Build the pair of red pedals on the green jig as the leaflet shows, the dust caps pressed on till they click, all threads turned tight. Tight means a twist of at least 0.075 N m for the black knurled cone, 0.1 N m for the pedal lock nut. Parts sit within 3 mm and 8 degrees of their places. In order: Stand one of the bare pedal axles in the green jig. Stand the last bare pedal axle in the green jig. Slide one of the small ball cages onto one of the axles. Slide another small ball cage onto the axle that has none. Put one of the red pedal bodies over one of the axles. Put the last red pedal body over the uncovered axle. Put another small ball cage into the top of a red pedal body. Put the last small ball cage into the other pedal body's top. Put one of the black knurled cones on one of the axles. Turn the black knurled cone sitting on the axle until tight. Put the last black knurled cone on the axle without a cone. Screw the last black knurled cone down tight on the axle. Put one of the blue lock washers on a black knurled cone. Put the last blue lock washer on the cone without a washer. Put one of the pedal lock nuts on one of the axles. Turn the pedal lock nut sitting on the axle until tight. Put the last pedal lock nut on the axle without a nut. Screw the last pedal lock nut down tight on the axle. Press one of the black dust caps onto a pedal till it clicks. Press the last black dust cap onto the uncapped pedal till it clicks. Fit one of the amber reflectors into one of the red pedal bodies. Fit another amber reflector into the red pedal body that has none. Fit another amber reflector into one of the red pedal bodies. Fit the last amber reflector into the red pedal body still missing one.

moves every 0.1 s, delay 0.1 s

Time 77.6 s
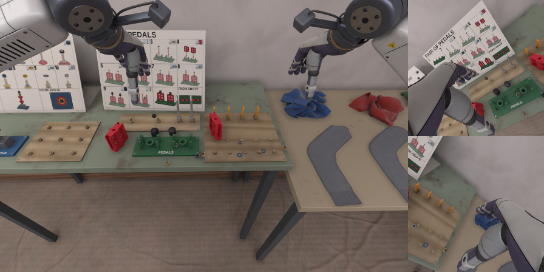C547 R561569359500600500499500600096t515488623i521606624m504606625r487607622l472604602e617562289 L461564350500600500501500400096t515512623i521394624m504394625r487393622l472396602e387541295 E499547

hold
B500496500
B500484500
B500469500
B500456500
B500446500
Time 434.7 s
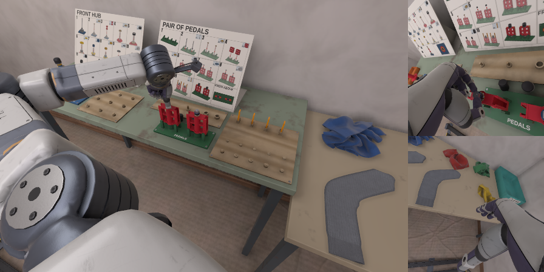C546 R642569208500600500574500567096t515488623i521606624m504606625r487607622l472604602e589543120 L467605388500600500529500404003t517467607i518442608m507457574r490459566l479461559e399558326 E547546

L500500500t501490494i502510493m500500499r500500499l500499499
Lt503477485i504520484m500500497r500500497l501499498
Lt505470478i507525478l501500497
L500501500500503500500m500500497r500500497l501500497
L500502500500507500500t505469477i507528476m500500497r500500497
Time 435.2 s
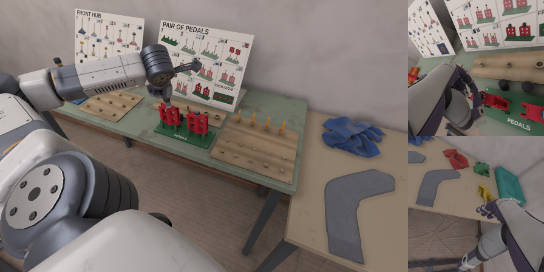C546 R642569208500600500574500567096t515488623i521606624m504606625r487607622l472604602e589543120 L467605388500600500527500404001t518466606i518442608m507457571r490460563l479461556e399558326 E547546

L500503500500509500500i507529475m500500497r500500497l500500498
L500503500500509500500t504471477m500500497r500500497l500500498
L500503500500510500500
L500503501500510500500m500500497r500499497l500499498e496507493
L500503501499509500500
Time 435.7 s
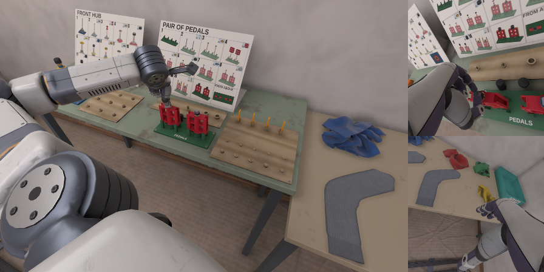C546 R642569208500600500574500567096t515488623i521606624m504606625r487607622l472604602e589543120 L467605388500600501511501401000t519464606i518441608m507457566r490459559l479461553e396560323 E547546

L500503500499509500500
L500503500500510500500i508530474m500499498r499499498l500499499
L500503501500510500500
L500503501500510500500
L500503501500510500500m500499499r500499499l500499499
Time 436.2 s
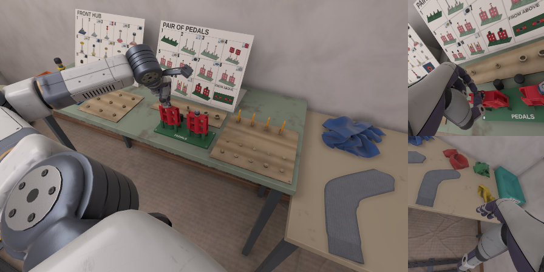C546 R642570208500600500574500567096t515488623i521606624m504606625r487607622l472604602e589543120 L467605388500600500495500400001t520464606i518441608m507456563r490458557l478459552e394562320 E547546

L501503501500510500500
L501503501499510500500
L500503501499510500500
L500503501500510500500
L501503500500510500500
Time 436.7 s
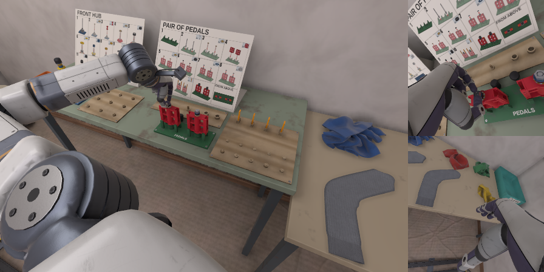C546 R642569208500600500574500567096t515488623i521606624m504606625r487607622l472604602e589543120 L467605388501600500478500402001t520464606i518441608m507455563r490457556l478458551e393562317 E547546

L501503500500510500500
L501503501500510500500
L501503501500510500500
L501503500500510501500
L501503500500510500500e500504498
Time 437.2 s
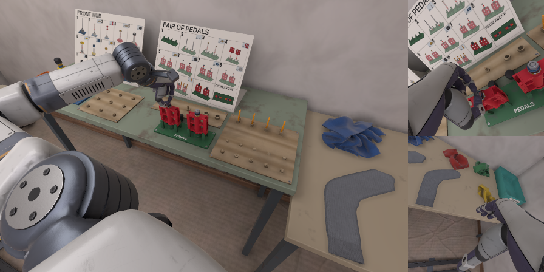C546 R642569208500600500574500567096t515488623i521606624m504606625r487607622l472604602e589543120 L467605388500600501462501407001t520464606i518441608m507455563r490457556l478458551e392562315 E547546

hold
hold
hold
L501503501499505501500t501472478i508530473
L501503501499509501500
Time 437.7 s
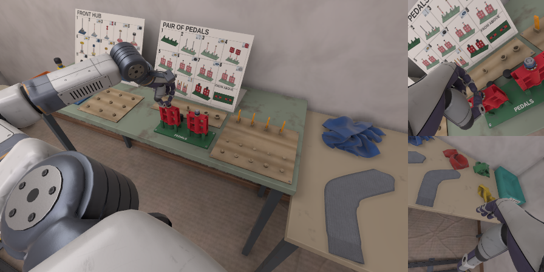C546 R642569208500600500574500567096t515488623i521606624m504606625r487607622l472604602e589543120 L467605388500600500455500411001t520464606i518441608m507455563r490457556l478458551e392563315 E547546

L501503501500511500500
L501503500500510500500
L501503500500510500500
L501503500500510500500
L501503500500510500500
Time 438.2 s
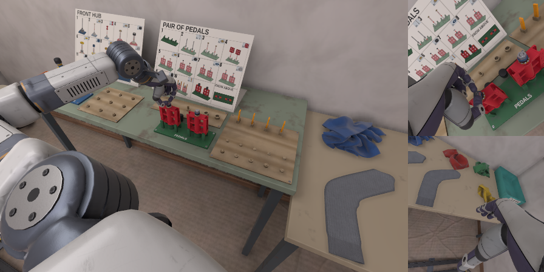C546 R642569208500600500574500567096t515488623i521606624m504606625r487607622l472604602e589543120 L468605388500600501440501420001t520464606i518441608m507455563r490457556l478458551e391563314 E547546

L501503500499511500500
L501503500499511500500
L501503500500511500500
L501503500500510500500
L501503500500510500500
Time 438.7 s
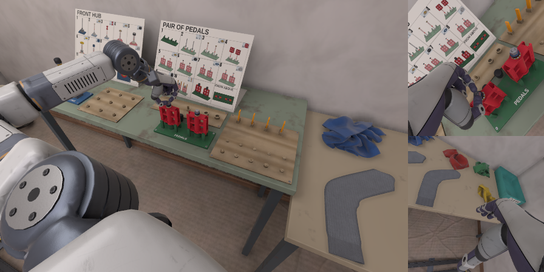C546 R642569208500600500574500567096t515488623i521606624m504606625r487607622l472604602e589543120 L468605388501600500429501430001t520464606i518441608m507455563r490457556l478458551e392563315 E547546

L502503500500511500500e502502503
L502503500500511500500
L501503500499510501500
L501503500499510501500i508531472
L501503500500511500500
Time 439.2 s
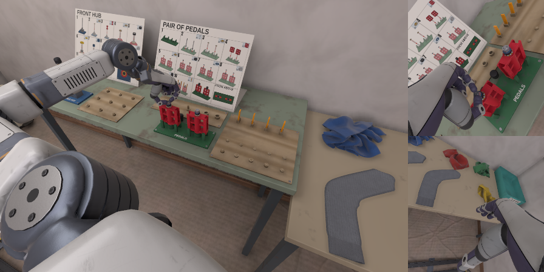C546 R642569208500600500574500567096t515488623i521606624m504606625r487607622l472604602e589543120 L468604388500600500417500444001t520464606i518441608m507455563r490457556l478458551e392563316 E547546

L501503500500511500500
L501503500500511500500
L502503499500510500500
L502503499500510500500
L501503500499510500500
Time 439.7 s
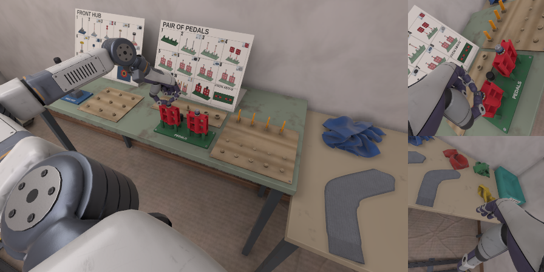C546 R642569208500600500574500567096t515488623i521606624m504606625r487607622l472604602e590543120 L468604388501600501409501459001t520464606i518441608m507455563r490457556l478458551e393563318 E547546

L501503500499507501500
Lt500473478i508531471
L501503499500502500500
hold
hold
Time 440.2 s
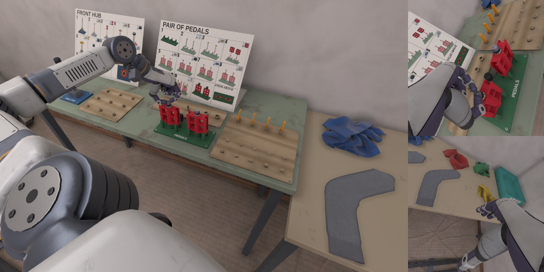C546 R642569208500600500574500567096t515488623i521606624m504606625r487607622l472604602e590543120 L468604389501600500408501462001t520464606i518441608m507455563r490457556l478458551e394562318 E547546

L502503499500505501500
L502503499500509501500
L501503499499511500500
L501503500499511500500
L501503499500511500500
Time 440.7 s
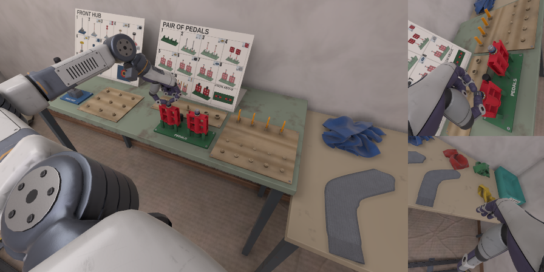C546 R642569208500600500574500567096t515488623i521606624m504606625r487607622l472604602e590543120 L468604389501600500404501473001t520464606i518440608m507455563r490457556l478458551e395562320 E547546

L501503499500510500500e504502505
L502503499500510501500
L502503499500511501500t499473479
L501503499499511500500
L501503499499511500500
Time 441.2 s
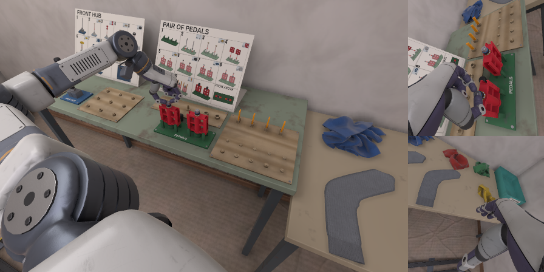C546 R642569208500600500574500567096t515488623i521606624m504606625r487607622l472604602e590543120 L468604388501600500401501490002t521464606i518440608m507455563r490457556l478458551e397562323 E547546

L501503499500511500500
L501503499500511501500
L501503499500511501500
L501503500500510500500
L501503500499511500500t498473479i508532470
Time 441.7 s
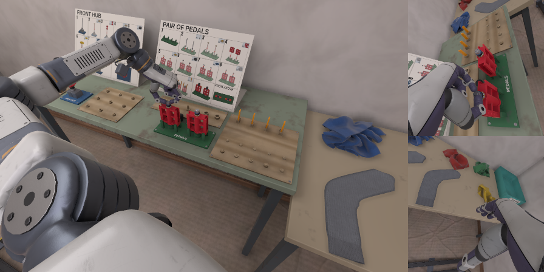C546 R642569208500600500574500567096t515488623i521606624m504606625r487607622l472604602e589543120 L468604388501600500400501507002t521464606i518440608m507455563r490457556l478458551e399560326 E547546

L501503500499511500500
L501503500500510500500
L501503500500510500500
L501503500500511501500
L501503500500511501500
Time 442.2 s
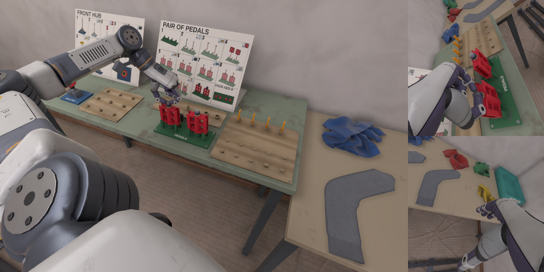C546 R642569208500600500574500567096t515488623i521606624m504606625r487607622l472604602e590543120 L468604388501600500403501524002t521464606i518440608m507455563r490457556l478458551e402558330 E547546

L501503500500510500500
L501503500500509500500
hold
L501503501500503500500
hold
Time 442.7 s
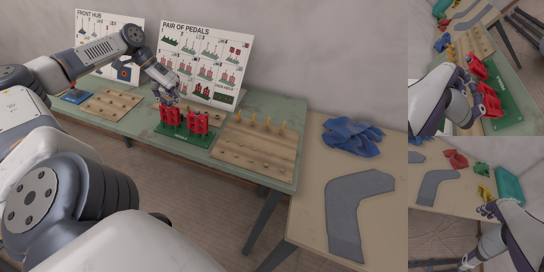C546 R642569208500600500574500567096t515488623i521606624m504606625r487607622l472604602e590543120 L468605388501600500406500535000t520458603i520447604m507455563r490457556l478458551e404557332 E547546

Lt502477481i505524482
hold
Lt501482487i504519488m500501502r500500501l500501501
Lt499495497i501504497m500501506r500501504l501501504
Lt497510502i498489502m500501507r500502508l500501505
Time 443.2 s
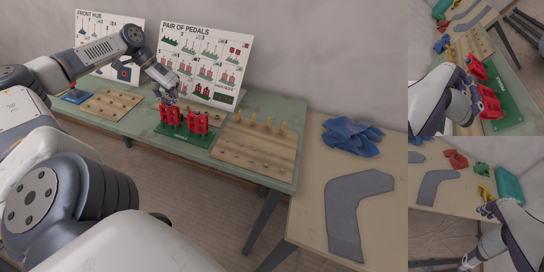C546 R642569208500600500574500567096t515488623i521606624m504606625r487607622l472604602e589543120 L468604388501600500407501536000t520458604i520449605m507456565r490458557l478459552e404557332 E547546

Lt497513504i498486503m499500506r500501505l501502507
Lt497514504i498488503m499500506
Lt496512503m500501504r500500502
Lt498506500m500500503
Lt499501499r500500502l500500501
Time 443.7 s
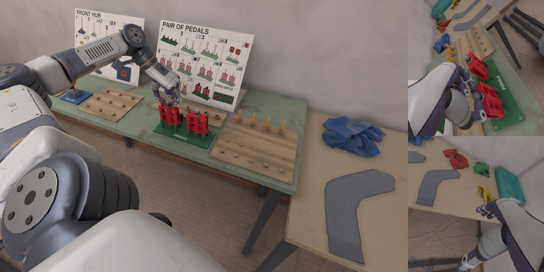C546 R642569208500600500574500567096t515488623i521606624m504606625r487607622l472604602e589543119 L469605388501600500407501536013t517474607i518435608m506457574r490459564l479461559e404556332 E547546

L500500499t500498499r500500502
hold
Lr500501501
hold
L500500500500499500500
L499500500499486501500
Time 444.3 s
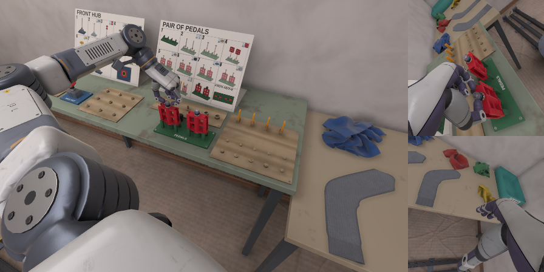C546 R642569208500600500574500567096t515488623i521606624m504606625r487607622l472604602e589543120 L469605388501600500407501536011t517472606i518435608m506456574r490460566l478461560e404556332 E547546

L499500500499469501500e483514480
L499499500500460500500
L499498500501458499500
L499499500501457500500
L499499500500458500500e486506478
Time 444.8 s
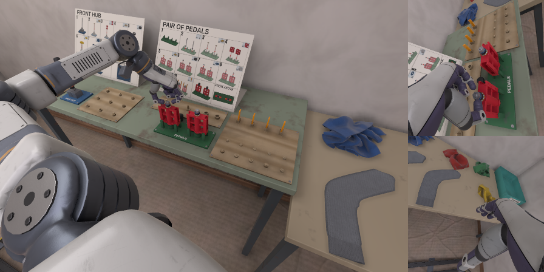C546 R642569208500600500574500567096t515488623i521606624m504606625r487607622l472604602e590543120 L468605388500600500403500476011t517472606i518435608m506456574r490460566l478461560e395562320 E547546

L500498500500471499500
L500499500500487499500
hold
Lt500497500i500503500
Lt500495500i500505500
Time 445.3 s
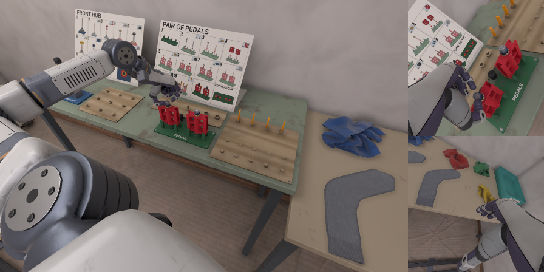C546 R642569208500600500574500567096t515488623i521606624m504606625r487607622l472604602e589543120 L468605388500600500417500445011t517472606i518435608m506456574r490460566l478461560e392563316 E547546

hold
Li500505500
Li501505500
Lt501498500i501505500
Lt501500499i501503499
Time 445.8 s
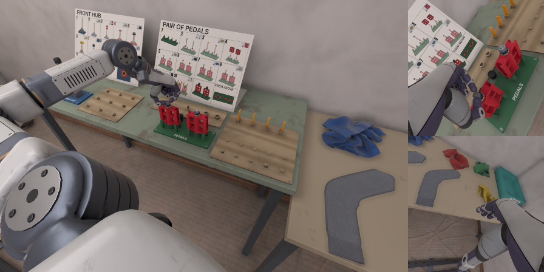C546 R642569208500600500574500567096t515488623i521606624m504606625r487607622l472604602e589543120 L468605388500600500416500445003t517467606i518442608m506456574r490460566l478461560e392563316 E547546

Lt502486492i503513491m500500498r500499498l500500498
Lt503475483i505522482m500500497r500500497l501500497
Lt504470478i507526476m500500497r500500497
Lm500500497r500500497l501499497
L500501500500503500500t505469477i508529475m500500497r500500497
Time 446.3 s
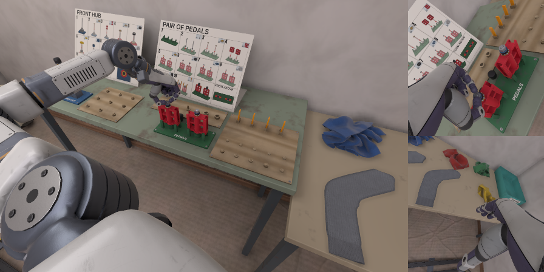C546 R642569208500600500574500567096t515488623i521606624m504606625r487607622l472604602e589543120 L468605388500600500416500445002t518466606i518442608m506456571r490460563l479461557e392563316 E547546

L500502500500507500500m500500497r500500497l501500498
L501503500500509500500t504471477i507530474m500500497r500500497l500500498
L501503500500510500500
L500503500500510500500i508530473m500500497r500499497l500500498
L500503500500510500500
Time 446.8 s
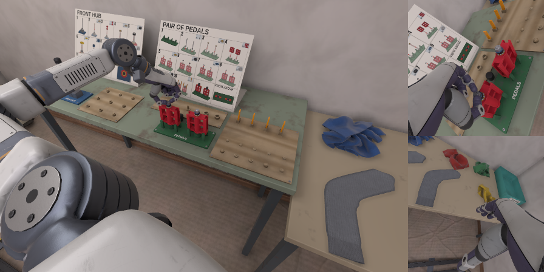C546 R642569208500600500574500567096t515488623i521606624m504606625r487607622l472604602e589543120 L468604388501600500409501458000t519464606i518441609m506456566r490460558l479460553e393563318 E547546

L500503500499510500500m500500497l500499498
L500503500499510501500
L500503500500510501500i508531473m500499498r499499499
L500503500500510500500
L500503500500510500500
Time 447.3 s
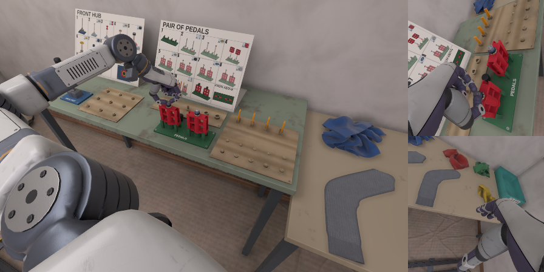C546 R642569208500600500574500567096t515488623i521606624m504606625r487607622l472604602e589543120 L468604388500600500403500475001t520464606i518441609m506455563r490458556l478459551e395562320 E547546

L501503500500510500500r500498499l500499499
L501503500499510500500
L501503500499511500500
L501503499500511501500
L501503499500510501500
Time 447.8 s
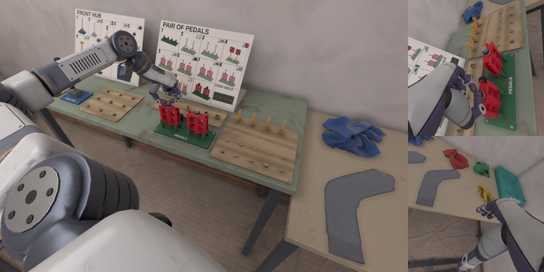C546 R642569208500600500574500567096t515488623i521606624m504606625r487607622l472604602e589543120 L468604388501600500401501490001t522464606i518440609m506455563r490457556l478458551e397561323 E547546

L500503499500507500500
L500503500500504500500
hold
Lt499472477i508531471
hold
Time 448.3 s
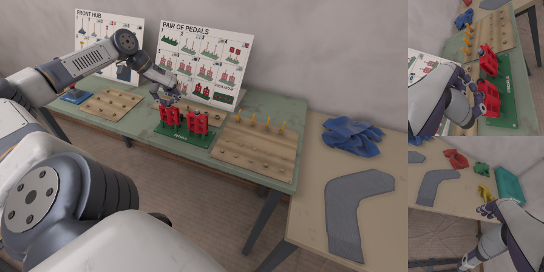C546 R642569208500600500574500567096t515488623i521606624m504606625r487607622l472604602e589543120 L468605388500600500400500498001t522464606i518440609m506455563r490457556l478458551e398560325 E547546

L500503500499504500500
L501503500499508500500
L501503499500510500500
L501503499500510501500t498473478i508532471
L501503499500510501500
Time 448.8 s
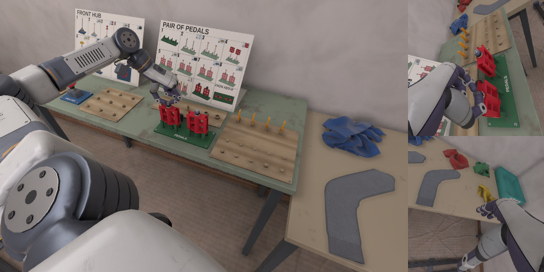C546 R642569208500600500574500567096t515488623i521606624m504606625r487607622l472604602e590543120 L468605388500600500400500509001t523463606i518440609m506455563r490457556l478458551e400559327 E547546

L501503500500511500500
L500503500500511500500
L500503500500511500500
L501503500500510500500
L501503500500510501500
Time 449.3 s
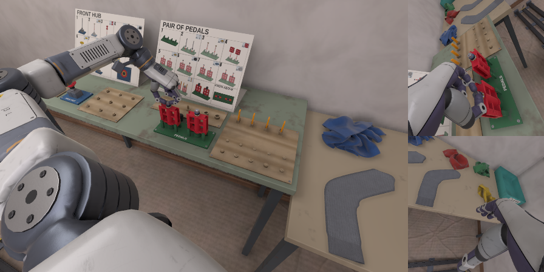C546 R642569208500600500574500567096t515488623i521606624m504606625r487607622l472604602e589543120 L468605388501600500404500528001t523463606i518440609m506455563r490457556l478458551e403557330 E547546

L500503500499510501500t497473478i508532470
L500503500499510500500
L500503501500510500500t501478482i507527478
L499502502500510500500i506526480
L500503502500510500500t496503504i499499503m500501505r500502505l501502504
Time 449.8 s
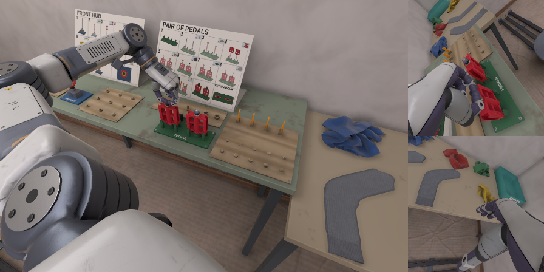C546 R642569208500600500574500567096t515488623i521606624m504606625r487607622l472604602e589543120 L468605388500600500410500544000t522456603i519446605m506455563r490457556l478458551e406555334 E547546

L500503502500510500500t496500503i500502502m500501512r500503510l501503509
Lt497494498i501506498m500501510l501502508
Lt500483488i504518487m500500503r500500503l500500502
Lt503474477i507526476m500500497r500500497l501500498
L499504503500501500500t503473476i507526476r500500497l501500497
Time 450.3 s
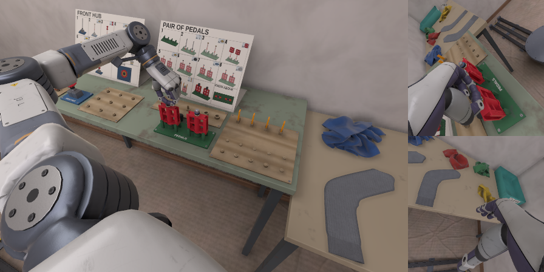C546 R642569208500600500574500567096t515488623i521606624m504606625r487607622l472604602e589543120 L469604388501600500414500551000t521455605i519446607m506457570r490459563l479461557e407554335 E547546

L500504503i507526477m500500497r500500497l501499498
Lt502475477i506526478m500500497r500500497l501499498
L500501502t501479481i505522482m500500497l500500498
Lt501483485i505519486m500500497r500499497l500500498
Lt500487488i504515489m500500497l500500498
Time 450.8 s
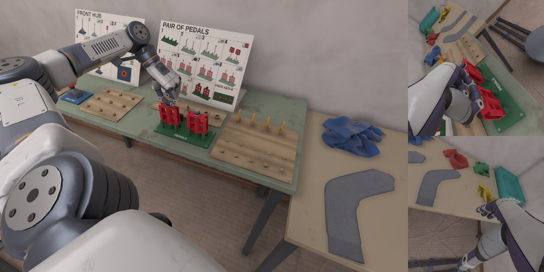C546 R642569208500600500574500567096t515488623i521606624m504606625r487607622l472604602e589543120 L468604387500600500415500552000t521455605i519446607m507457566r490459559l479460554e407554335 E547546

Lt499491492i503511493m500500497r500499497l500499498
Lt498496495i502506496m500500497l500499498
Lt498499497i501503498
Lt497503499i500499499m500500501r500500501l500501501
Lt496512502i498491501m500500506r500501506l500501503
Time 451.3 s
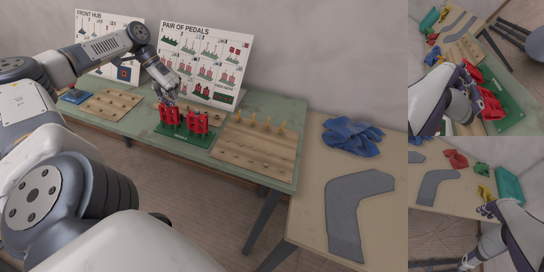C546 R642569208500600500574500567096t515488623i521606624m504606625r487607622l472604602e589543120 L468604387500600500415500552000t522456604i520445606m507457563r490458557l478459551e407554335 E547546

Lt496518502i498486502m500500511l501501507
Lt496519504
Lt496515503i499494501r500500502l500500504
Lt499504501i500499500r500500502l500500502
L500500499t500498500i500501500
